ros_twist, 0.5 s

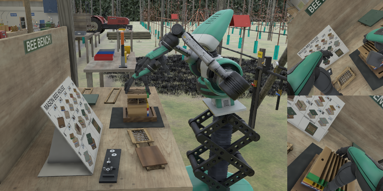R 521 188 142, 7 7 -100, 100 3 7, 96, tips 15 -14 122, 21 109 123, 5 108 124, -13 108 121, -28 103 103. L 457 364 281, 1 0 -100, -100 0 -1, 96, tips 15 25 116, 21 -118 117, 4 -119 118, -13 -119 114, -28 -113 96. Base. Camera 552 1513 547, -4 -95 -30, -100 5 0

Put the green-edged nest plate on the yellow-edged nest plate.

right_twist: {linear: {x: 0.002, y: 0.000, z: -0.014}, angular: {x: 0.00, y: 0.00, z: 0.00}}
right_gripper: {position: 0.092}
right_thumb: {thumb_x: 0.000, thumb_y: 0.000, thumb_z: 0.000}
right_index: {index_x: 0.000, index_y: 0.000, index_z: 0.000}
right_middle: {middle_x: -0.003, middle_y: 0.000, middle_z: 0.000}
right_ring: {ring_x: 0.001, ring_y: -0.002, ring_z: 0.002}
right_little: {little_x: 0.000, little_y: 0.000, little_z: 0.000}
left_twist: {linear: {x: 0.000, y: 0.000, z: 0.000}, angular: {x: 0.00, y: 0.00, z: 0.00}}
left_gripper: {position: 0.096}
left_thumb: {thumb_x: 0.000, thumb_y: 0.000, thumb_z: 0.000}
left_index: {index_x: 0.000, index_y: 0.000, index_z: 0.000}
left_middle: {middle_x: 0.000, middle_y: 0.000, middle_z: 0.000}
left_ring: {ring_x: 0.000, ring_y: 0.000, ring_z: 0.000}
left_little: {little_x: 0.000, little_y: 0.000, little_z: 0.000}
cmd_vel: {linear: {x: 0.000, y: 0.000}, angular: {z: 0.000}}
